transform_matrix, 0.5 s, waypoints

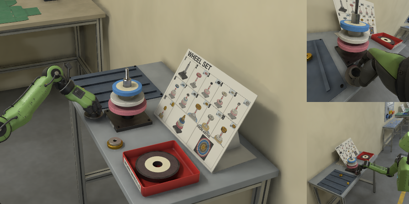R 545 -385 28, 40 12 -91, 28 -96 0, 26, tips 15 18 124, 15 74 125, 6 44 69, -10 40 60. Base. Camera -304 -1609 930, 60 62 -50, 73 -69 2
matrix: 0.872 0.284 0.398 0.545 0.258 -0.959 0.118 -0.385 0.415 -0.001 -0.910 0.028; gripper: 0.026; thumb: 0.015 0.018 0.124; index: 0.015 0.074 0.125; middle: 0.006 0.044 0.069; ring: -0.010 0.040 0.060
base: 0.000 0.000 0.000

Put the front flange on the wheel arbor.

matrix: 0.879 0.253 0.403 0.539 0.253 -0.966 0.054 -0.385 0.403 0.055 -0.913 0.147; gripper: 0.011; thumb: 0.017 0.041 0.118; index: 0.018 0.050 0.119; middle: 0.006 0.044 0.063; ring: -0.010 0.042 0.057
